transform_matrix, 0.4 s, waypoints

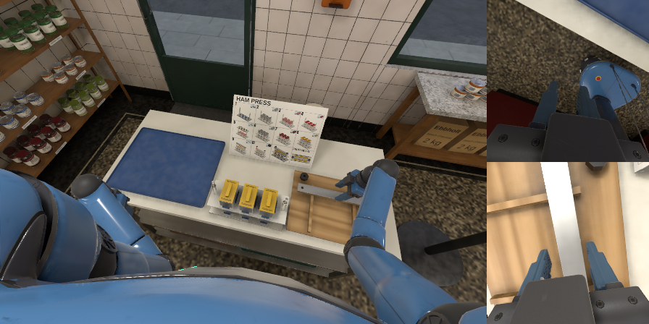R 543 -319 936, 2 31 -95, 100 -6 0, 54. L 273 504 983, 0 0 -100, 23 -97 0, 30. Base. Camera 99 13 1744, 54 10 -84, 19 -98 0
right matrix: 0.060 0.998 0.019 0.543 0.948 -0.063 0.311 -0.319 0.311 -0.001 -0.950 0.936; gripper: 0.054
left matrix: 0.973 0.231 0.001 0.273 0.231 -0.973 0.003 0.504 0.002 -0.002 -1.000 0.983; gripper: 0.030
base: 0.000 0.000 0.000

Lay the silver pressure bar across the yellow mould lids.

right matrix: 0.060 0.998 0.019 0.546 0.948 -0.063 0.311 -0.315 0.311 -0.001 -0.950 0.901
left matrix: 0.973 0.231 0.001 0.274 0.231 -0.973 0.003 0.504 0.001 -0.002 -1.000 0.983
